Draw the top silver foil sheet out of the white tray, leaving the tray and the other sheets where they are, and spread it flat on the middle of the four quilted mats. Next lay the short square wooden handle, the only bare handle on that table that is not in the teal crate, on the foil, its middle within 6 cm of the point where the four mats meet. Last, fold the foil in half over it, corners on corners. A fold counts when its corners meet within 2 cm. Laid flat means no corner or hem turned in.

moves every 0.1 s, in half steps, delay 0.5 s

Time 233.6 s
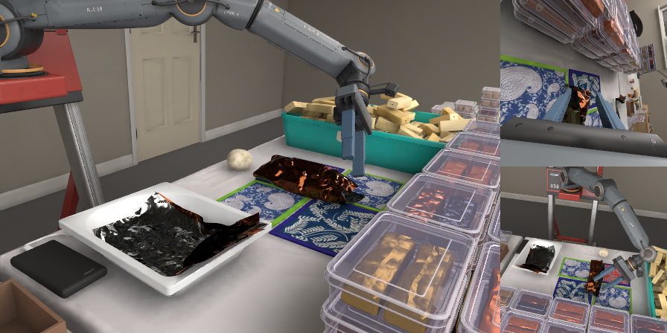C519 R556565442489561421448429453060e465486490

R488486498518526479504
R488488498515526480500
R487490500515526482505
R486492497517526483500
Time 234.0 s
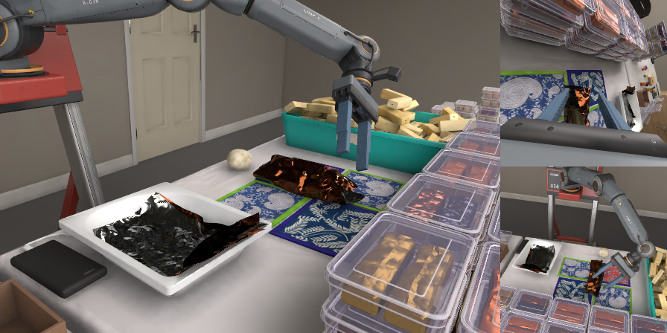C519 R555562443489570430431444455071e463477486

R485490495517528483504
R484494499517528483500
R484496499516530484504
R484494497514530484500
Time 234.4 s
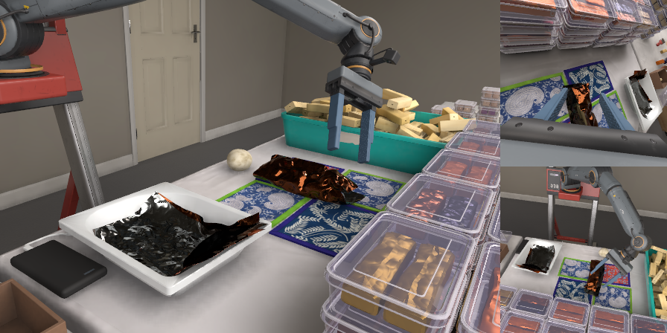C519 R552559442489580442415462463079e460468482

R486498497513530486504
R482496496515530486500
R484502497515530488504
R484500497513532488500
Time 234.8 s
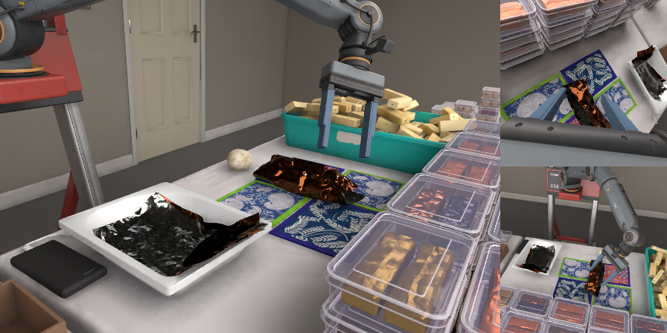C519 R549558442490588454405478479088e457460477

R486504497515532488504
R486502497514532490500
R489506496514532490503
R488506498514532490500
